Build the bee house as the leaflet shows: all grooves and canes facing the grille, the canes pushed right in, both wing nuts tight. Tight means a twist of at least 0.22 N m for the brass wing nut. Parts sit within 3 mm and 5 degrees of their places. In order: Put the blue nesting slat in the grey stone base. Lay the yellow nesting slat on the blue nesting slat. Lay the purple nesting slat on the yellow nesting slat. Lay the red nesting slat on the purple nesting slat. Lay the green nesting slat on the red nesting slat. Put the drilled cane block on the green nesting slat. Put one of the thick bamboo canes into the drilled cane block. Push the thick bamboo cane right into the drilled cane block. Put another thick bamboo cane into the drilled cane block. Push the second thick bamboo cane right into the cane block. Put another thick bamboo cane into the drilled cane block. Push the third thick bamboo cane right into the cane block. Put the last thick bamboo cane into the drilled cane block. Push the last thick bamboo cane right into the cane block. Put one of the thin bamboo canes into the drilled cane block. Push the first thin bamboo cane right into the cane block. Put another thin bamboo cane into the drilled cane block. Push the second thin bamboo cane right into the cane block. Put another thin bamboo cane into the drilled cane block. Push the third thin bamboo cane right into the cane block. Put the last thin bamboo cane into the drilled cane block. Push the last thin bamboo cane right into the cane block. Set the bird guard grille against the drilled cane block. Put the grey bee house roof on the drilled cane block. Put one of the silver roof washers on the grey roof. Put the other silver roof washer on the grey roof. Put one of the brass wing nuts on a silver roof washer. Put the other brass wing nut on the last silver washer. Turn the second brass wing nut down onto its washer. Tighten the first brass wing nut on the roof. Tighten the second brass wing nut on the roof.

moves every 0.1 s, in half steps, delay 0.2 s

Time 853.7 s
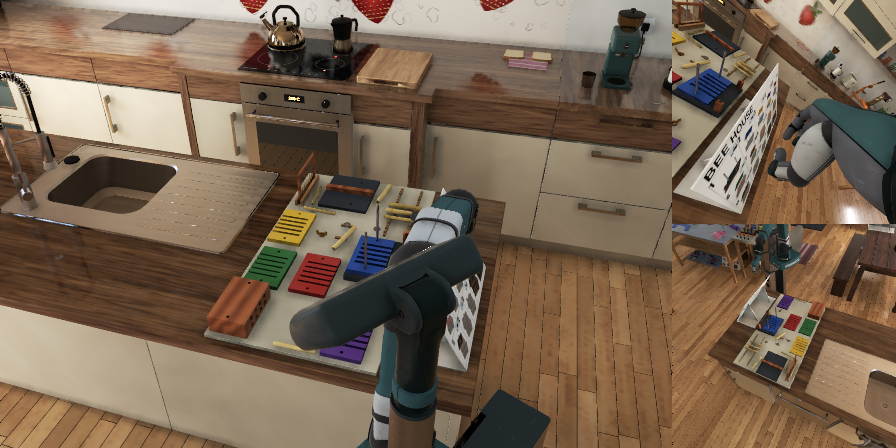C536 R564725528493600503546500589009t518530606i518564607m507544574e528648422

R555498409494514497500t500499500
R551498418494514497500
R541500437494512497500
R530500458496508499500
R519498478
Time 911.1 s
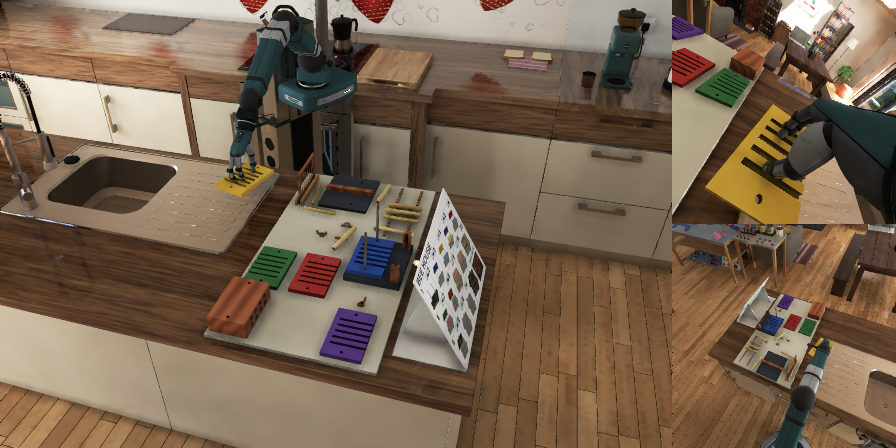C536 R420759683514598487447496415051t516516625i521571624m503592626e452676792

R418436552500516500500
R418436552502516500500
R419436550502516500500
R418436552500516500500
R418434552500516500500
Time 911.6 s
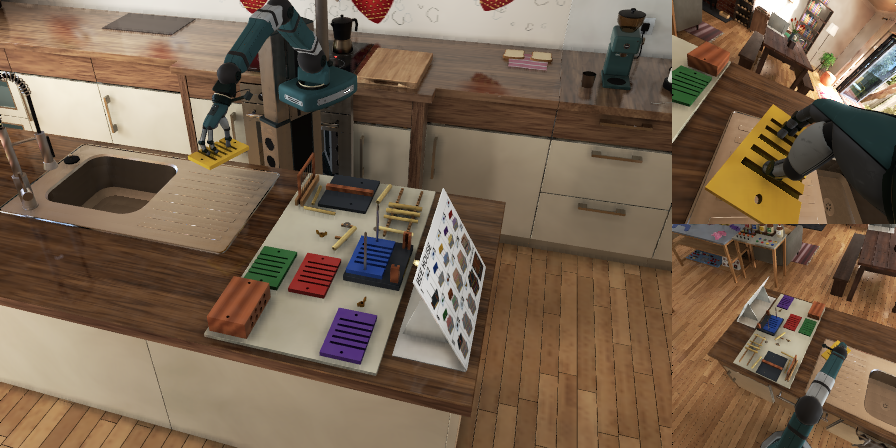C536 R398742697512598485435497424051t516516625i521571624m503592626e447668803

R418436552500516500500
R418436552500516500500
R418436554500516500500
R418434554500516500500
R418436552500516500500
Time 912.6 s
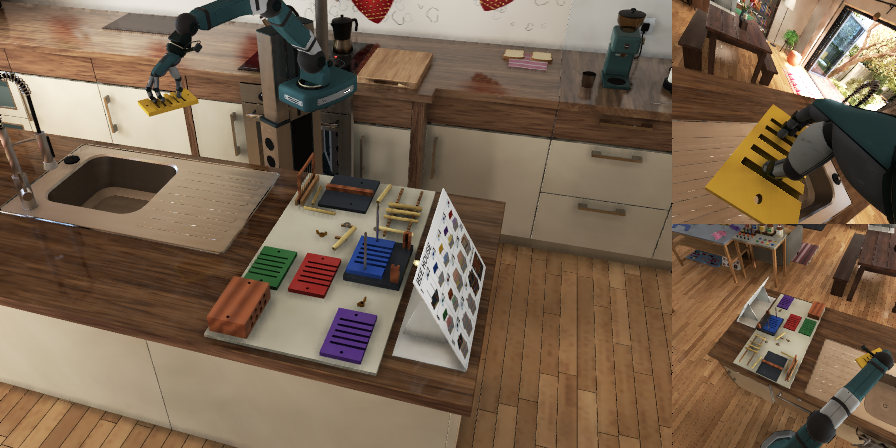C536 R358709722508598482416497445051t516516625i521571624m503592626e436665815

hold
R498500500500500500500
R500498500
B500500501
B503500507
B508500519
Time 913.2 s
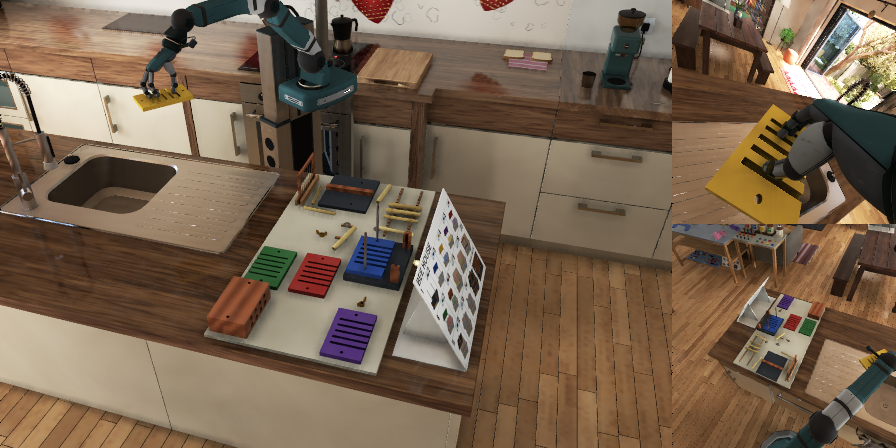C536 R355707724508598482415497447051t516516625i521571624m503592626e435666815

B513500532
R504500497 B518501544
R504498499 B522501554
B525501561
B528502568
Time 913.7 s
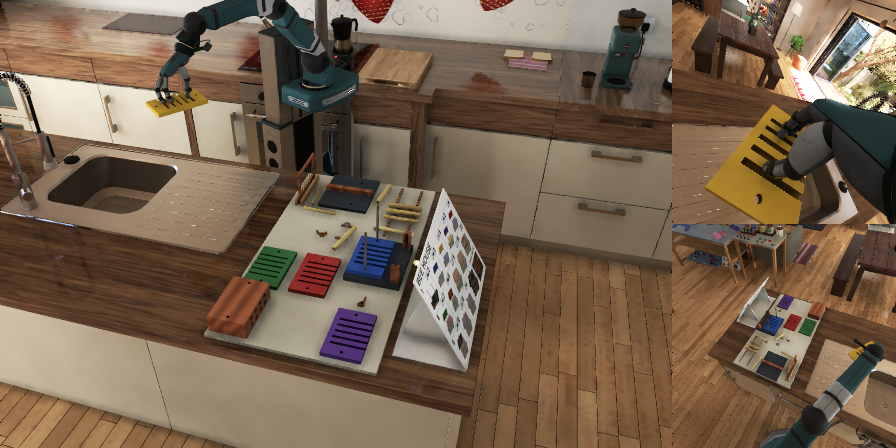C536 R368707714509598483420497441051t516516625i521571624m503592626e443665810

B529502573
B529502573
B529502571
B527502567
R502500500 B524501560
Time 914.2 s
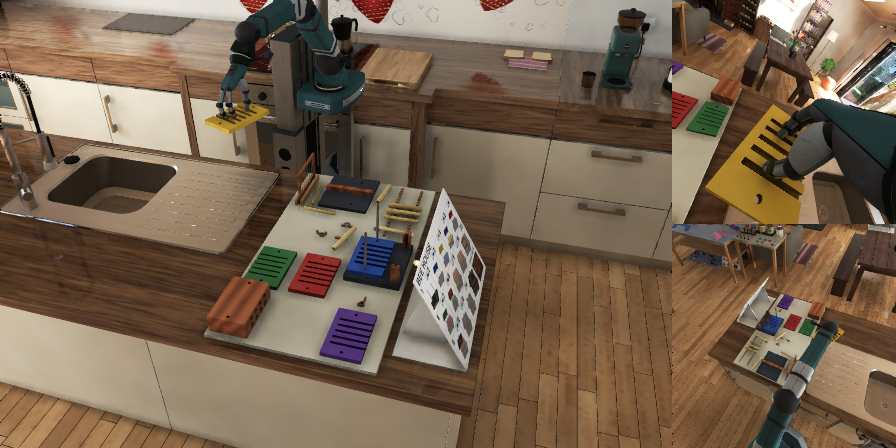C536 R427707684513598486440497420051t516516625i521571624m503592626e470665798

B520501551
R498498502 B515501541
R498498502 B510501529
B505500515
R496498501 B503500505
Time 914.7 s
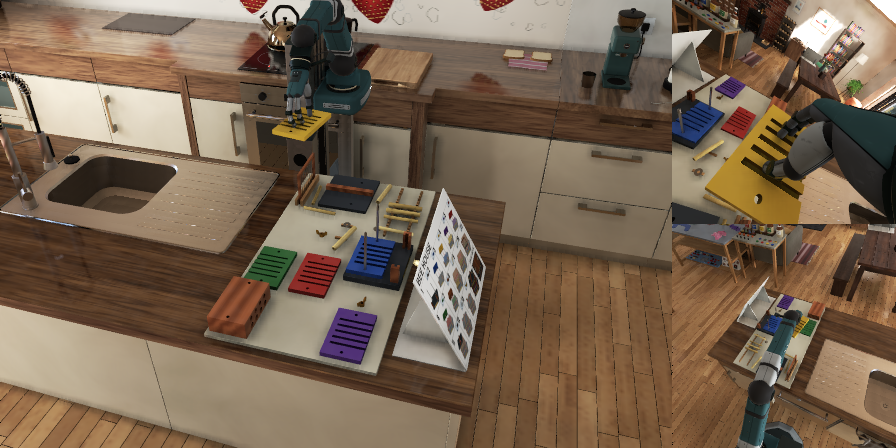C536 R475707673516598489457497410051t516516625i521571624m503592626e493665793

B506500501
R500500500 B511500500
R506500499 B517500498
B523500496
B529500493
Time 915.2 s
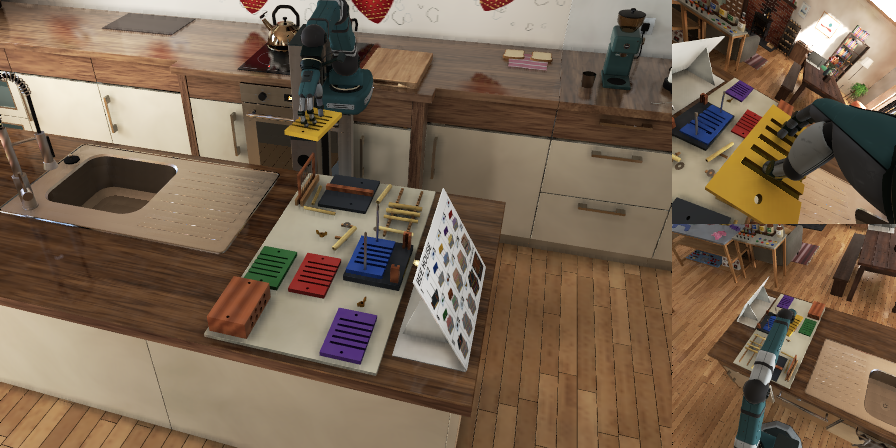C536 R482707672516598489459497409051t516516625i521571624m503592626e498665793

B534500491
B539500491
B543500491
B548499490
B552499489
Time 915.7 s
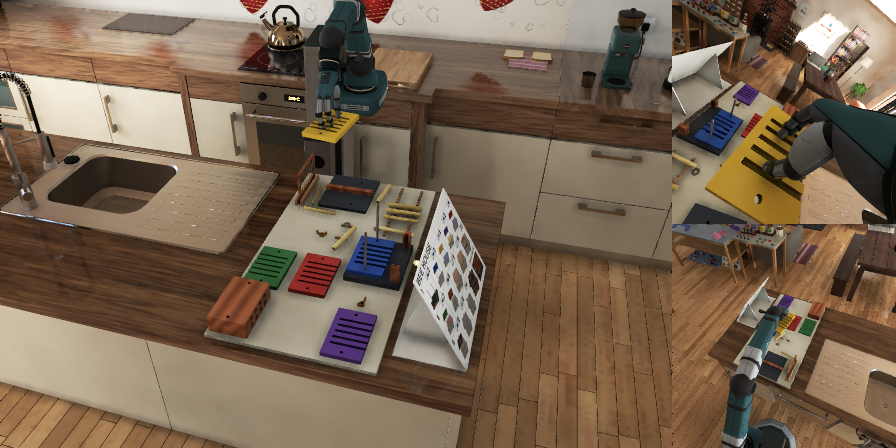C536 R496707669516598489458497409051t516516625i521571624m503592626e513665789

B556499490
B560499490
B563499489
B567499490
B570499490
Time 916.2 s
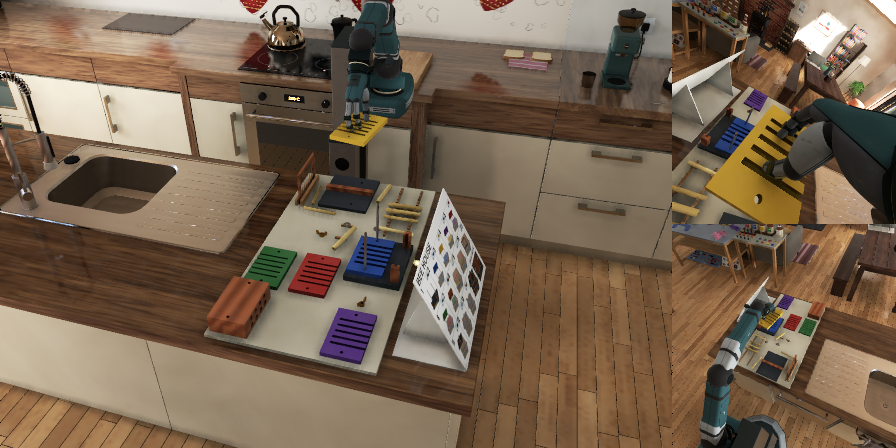C536 R518707663516598488455497411051t516516625i521571624m503592626e539665782

B571499489
B572499489
B574499489
B574499489
B575499489
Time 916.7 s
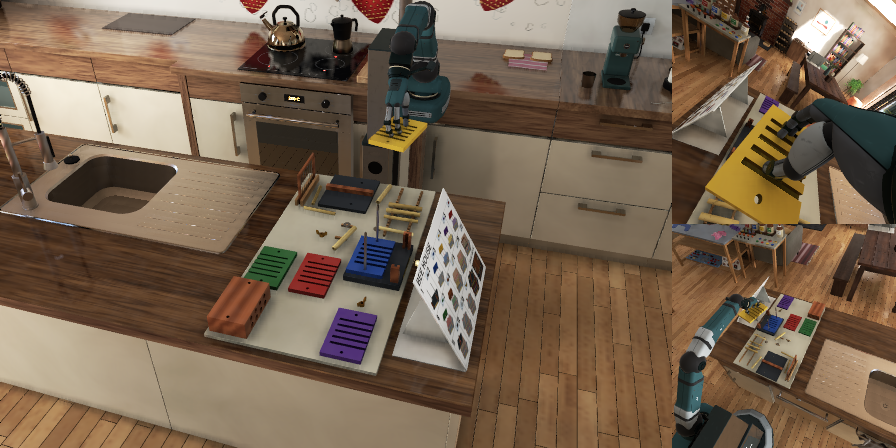C536 R546707653515598488451497413051t516516625i521571624m503592626e573665772

B575499490
B575499490
B574499489
B572499489
B570499490
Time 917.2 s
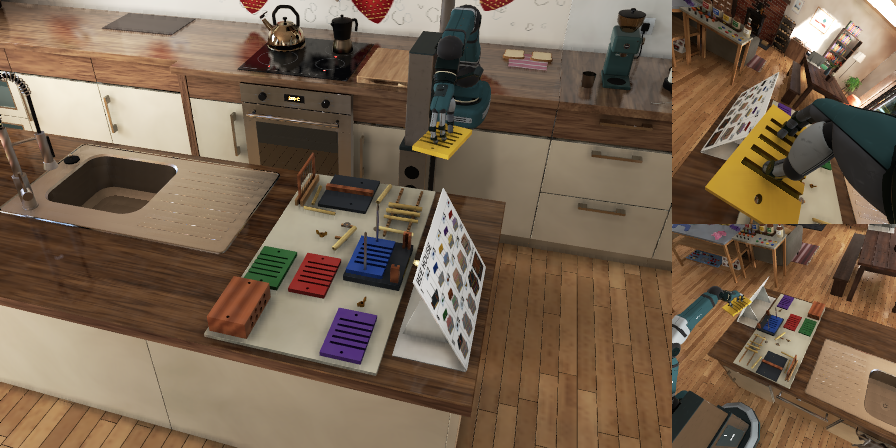C536 R577707642515598487448497415051t516516625i521571624m503592626e609665759

B568499491
B566499491
B563499491
B559500492
B556500493
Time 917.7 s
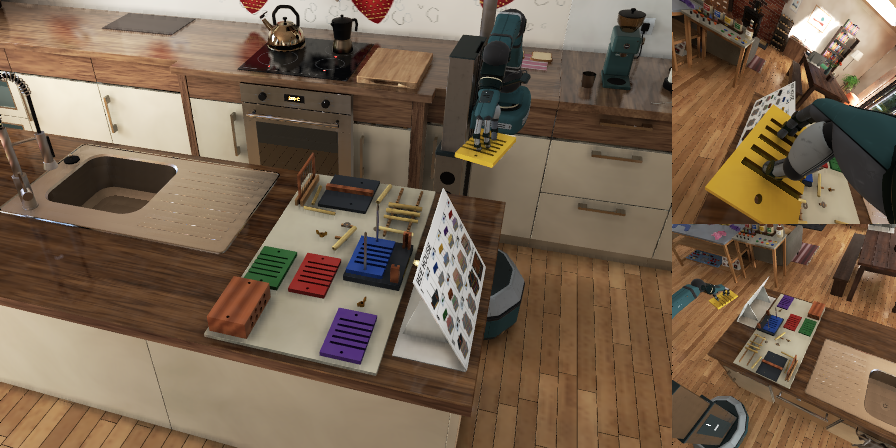C536 R606707630514598487444497417051t516516625i521571624m503592626e641665746

B552500492
B547499491
B542500493
B538500496
B533500496
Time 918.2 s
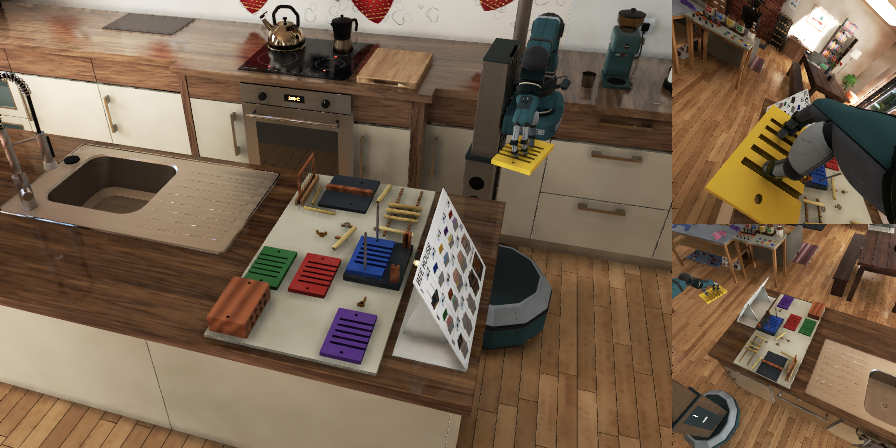C536 R628707620514598486442497419051t516516625i521571624m503592626e667665735

B528500495
B522500496
B516500497
B511500498
hold
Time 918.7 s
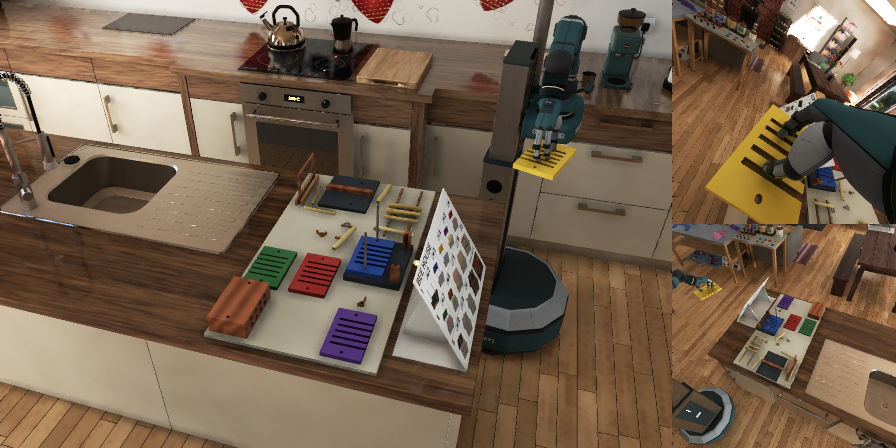C536 R640707614513598486441497420051t516516625i521571624m503592626e681665728

B505500495
B512500483
B523499467
R504500497 B533498453
R500500500 B541498443
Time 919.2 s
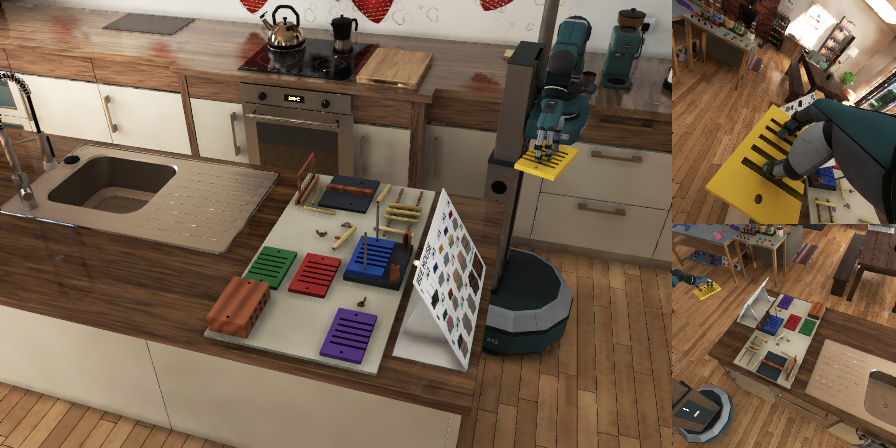C536 R641707613513598486439497420051t516516625i521571624m503592626e685665726

B547497435
B550497429
B551496429
B549497432
B545497439
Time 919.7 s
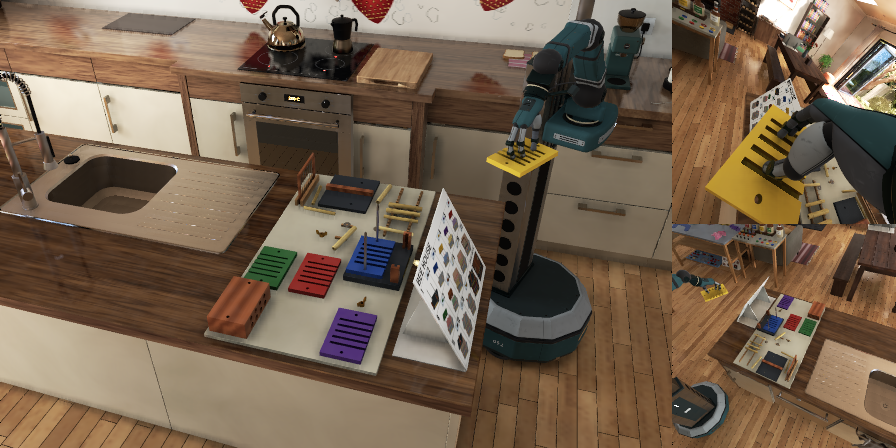C536 R623707617510598483423497437051t516516625i521571624m503592626e691665718

B537498449
B528499462
R498498502 B517499477
B507499490
R500498502 B504499496
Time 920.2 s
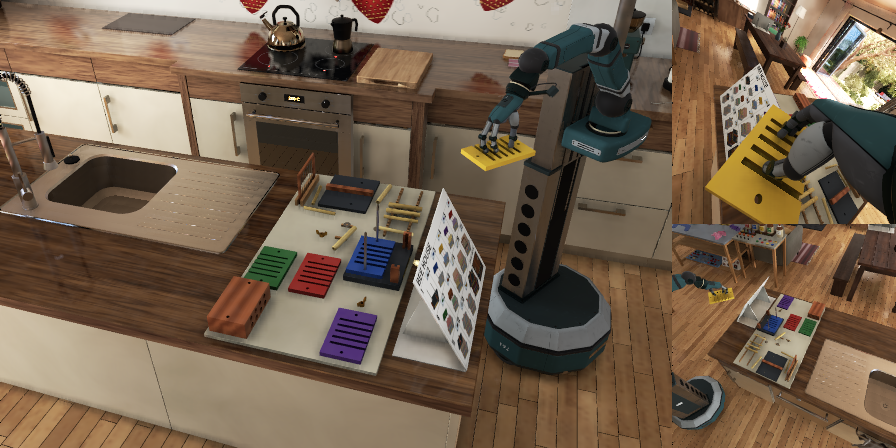C536 R609707623506598482411497454051t516516625i521571624m503592626e697665708

B507499496
B512499492
B517499490
B522499487
B527499485
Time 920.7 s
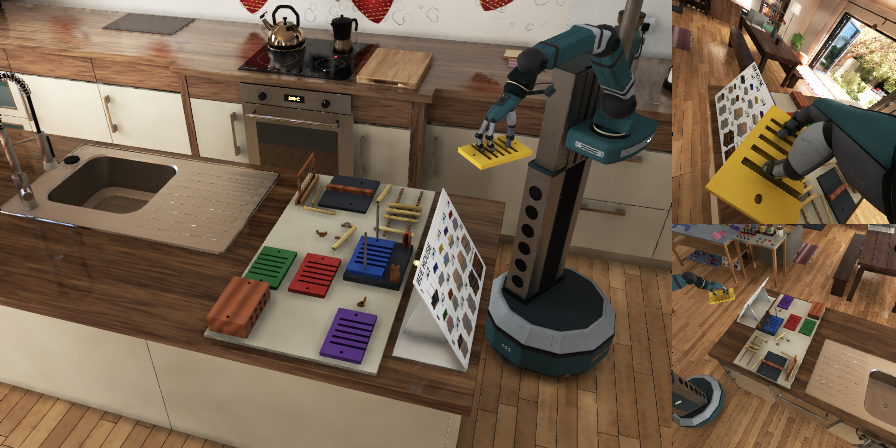C536 R608707624505598481410497457051t516516625i521571624m503592626e698665705

R502500498 B532499483
B536499481
B541499478
R498498502 B545499474
B549499472
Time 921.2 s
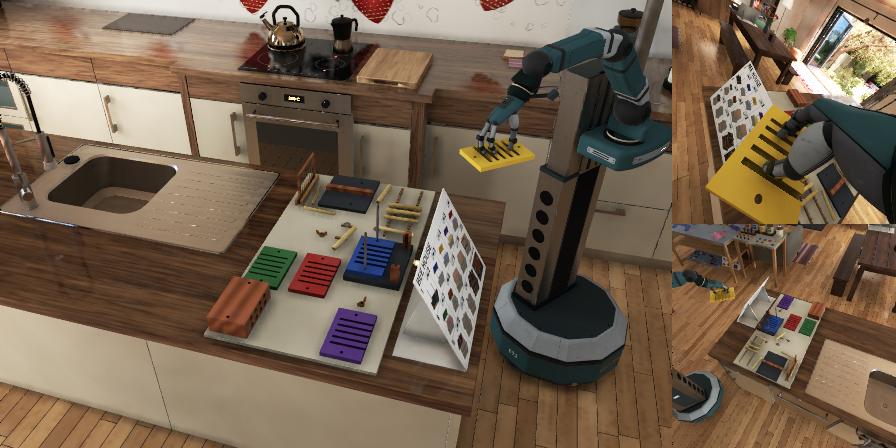C536 R608707620504598481407497462051t516516625i521571624m503592626e704665695

R500500500 B552498469
B556498466
B559498465
B562498463
B565498461
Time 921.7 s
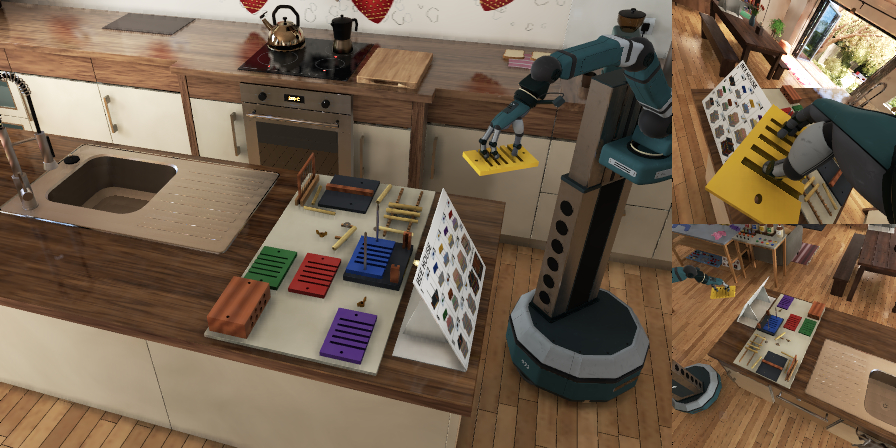C536 R609707613502598481403497474051t516516625i521571624m503592626e713666676

B567497459
B570497457
B572497457
R500500500 B573497457
B574497455
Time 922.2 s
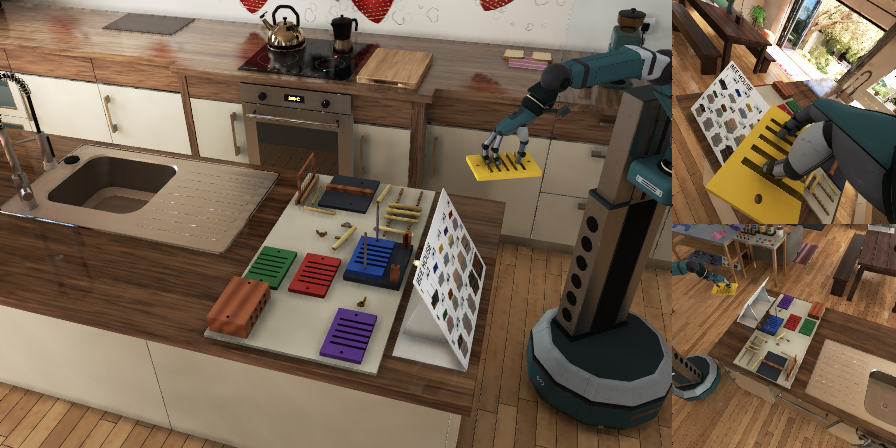C536 R609707603499598480401497489051t516516625i521571624m503592626e721666650

B574497455
B575497454
B576497454
B576497454
B575497454
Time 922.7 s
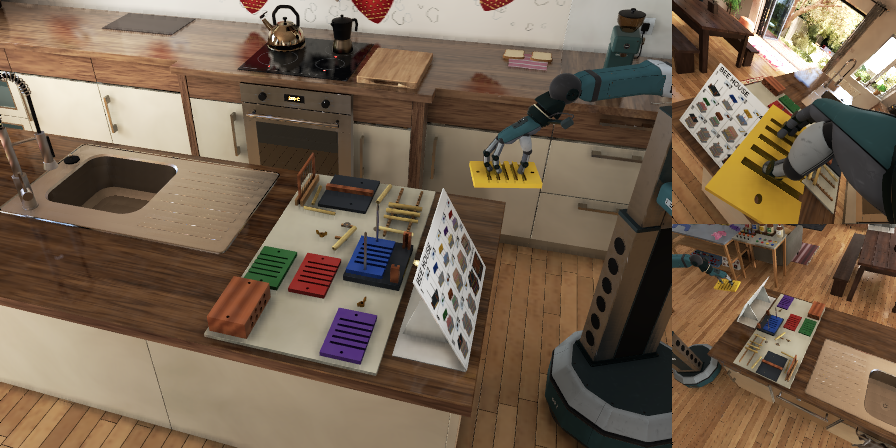C536 R607707592495598481400497506051t516516625i521571624m503592626e726665619

B574497454
B573497455
B571497456
B569497458
B568497459
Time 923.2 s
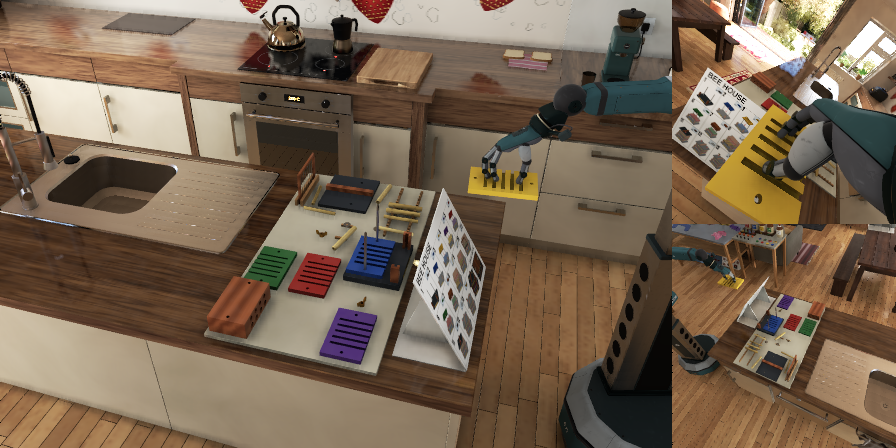C536 R604707582493598482402497522051t516516625i521571624m503592626e725665588

B565497461
B562497462
B560497465
B556498468
B553498471
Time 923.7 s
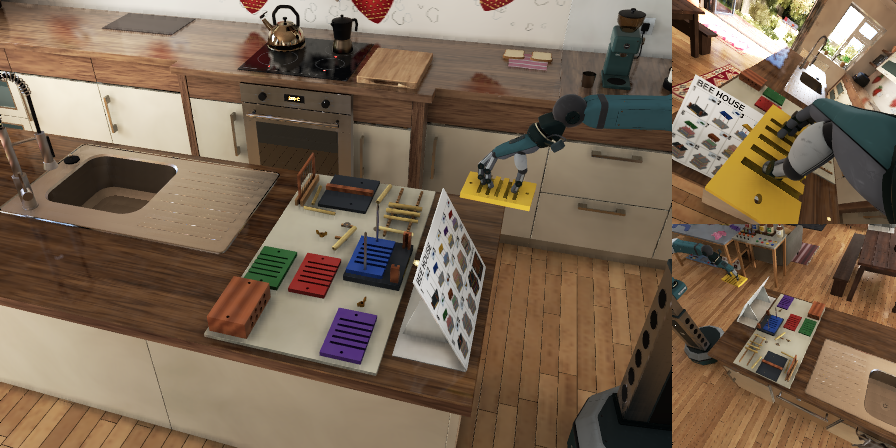C536 R599707573490598484408497539051t516516625i521571624m503592626e719665561

B549498472
B545498474
R500498500 B541499478
B537499481
B532499483
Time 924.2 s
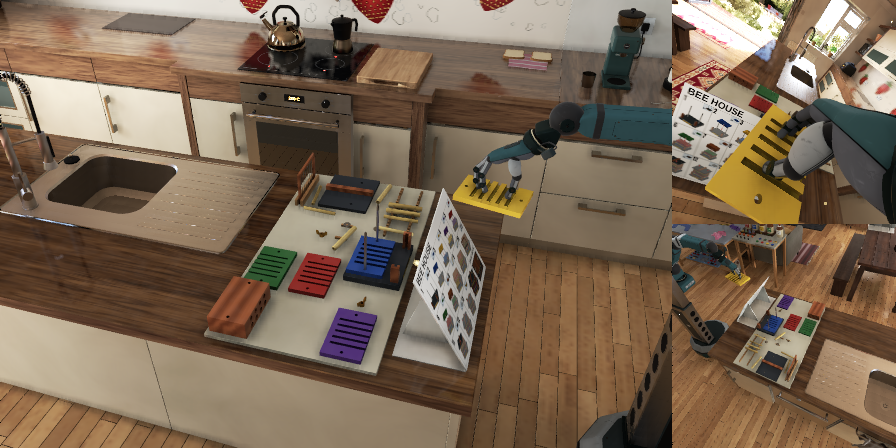C536 R594707568488598485413497550051t516516625i521571624m503592626e712665540

R500500500 B527499486
B523500490
B518500493
B513500494
B508500495
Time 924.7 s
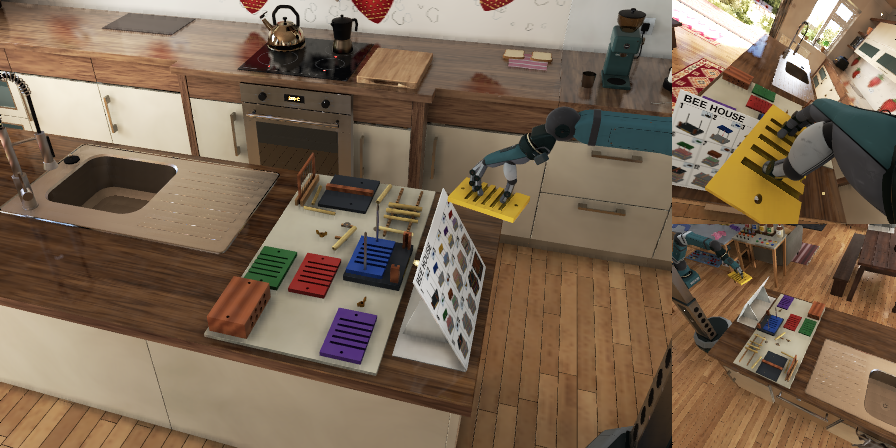C536 R590707564487598486417497555051t516516625i521571624m503592626e707666528

hold
B503500496
B506500494
B512500491
B517500489
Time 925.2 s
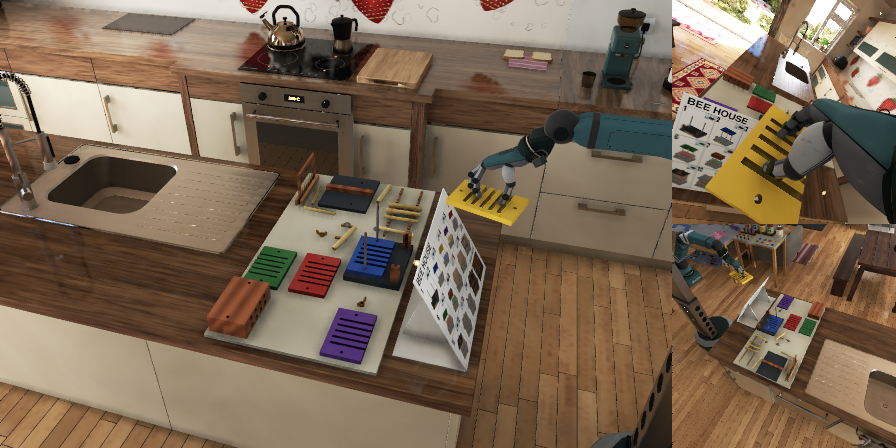C536 R589707562486598486417497556051t516516625i521571624m503592626e705666525

B522500487
B526500485
B531499483
B536499480
R500498500 B540499478
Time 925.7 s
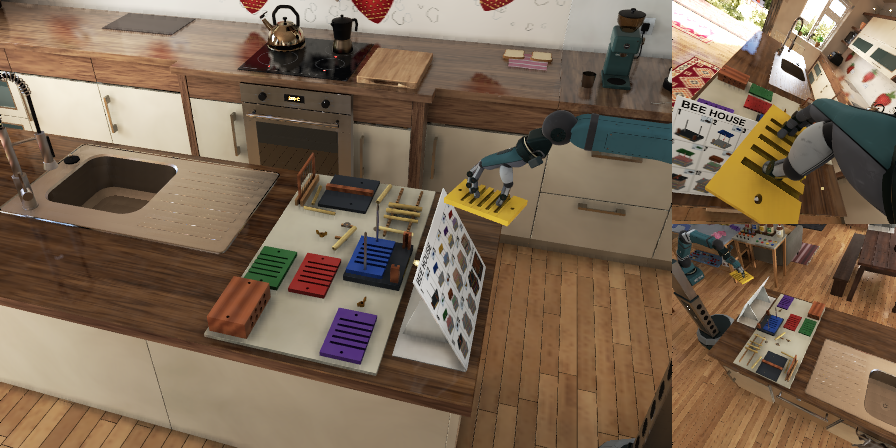C536 R588707562486598487420497560051t516516625i521571624m503592626e701666519

B544499475
B549499471
R500500500 B552499468
B556498465
B559498463
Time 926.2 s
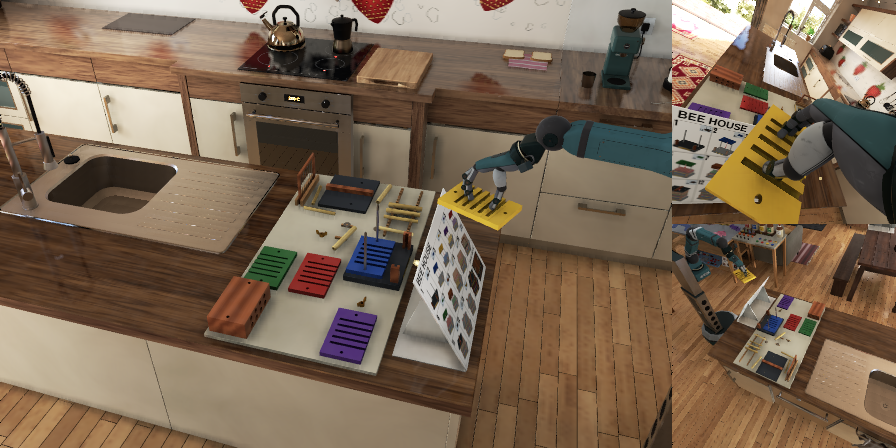C536 R584707558485598488426497567051t516516625i521571624m503592626e692666504

B562498462
B564498460
B567497458
B569497457
B571497456
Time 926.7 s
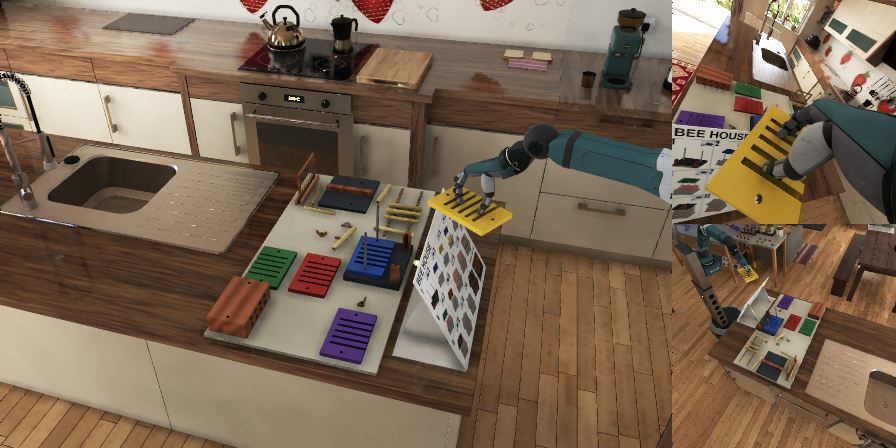C536 R576707553483598490437497577051t516516625i521571624m503592626e676666485

B573497455
B574497454
B574497454
B575497453
B575496453
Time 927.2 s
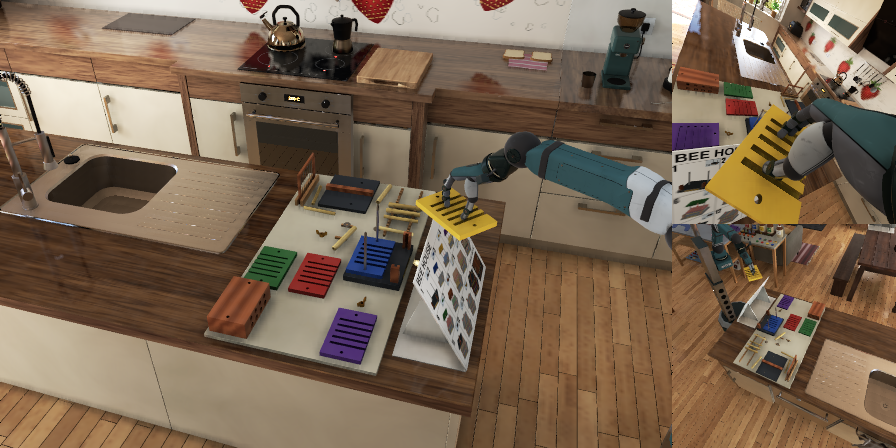C536 R566707550482598493451497587051t516516625i521571624m503592626e653666466

B576496452
B575497455
B574497456
B573497454
B572497455
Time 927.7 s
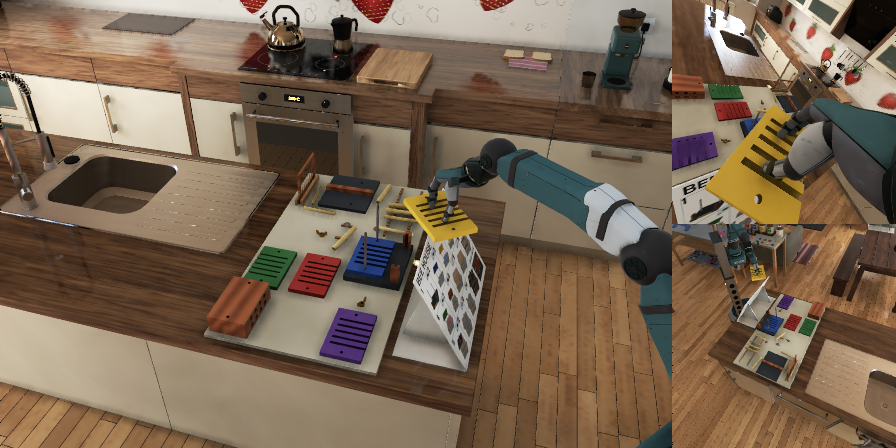C536 R556707548481598497467497594051t516516625i521571624m503592626e627666449

B570497457
R500500500 B567497459
B565497460
B562497462
B560498464
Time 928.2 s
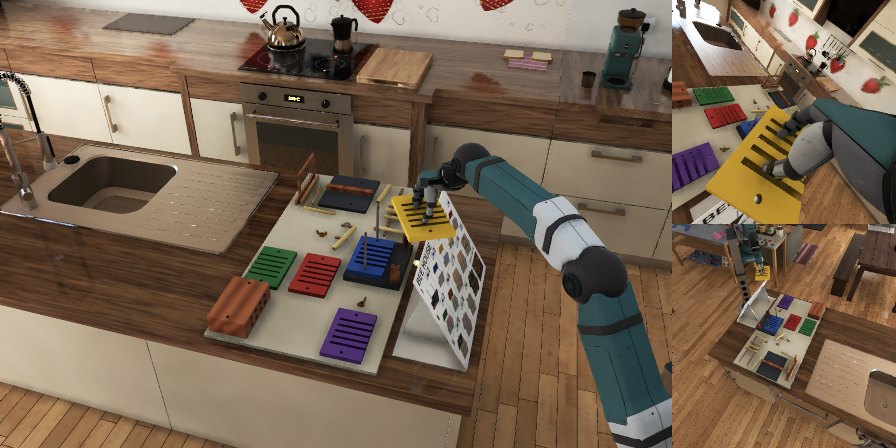C536 R546707548481598500482497598051t516516625i521571624m503592626e599666439

B556498467
B553498469
B549498471
B545499474
B541499477
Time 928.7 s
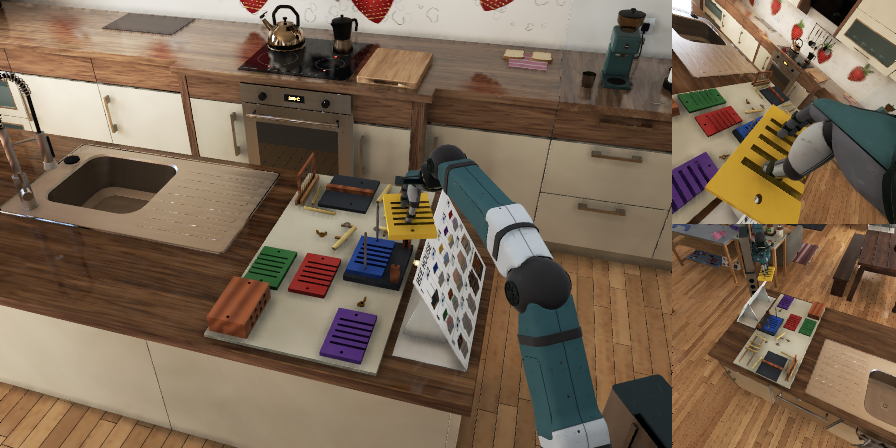C536 R538707549481598503496497600051t516516625i521571624m503592626e575665433

R500498500 B536499479
B532499482
R500500500 B528499485
B523499488
R500498498 B518500491
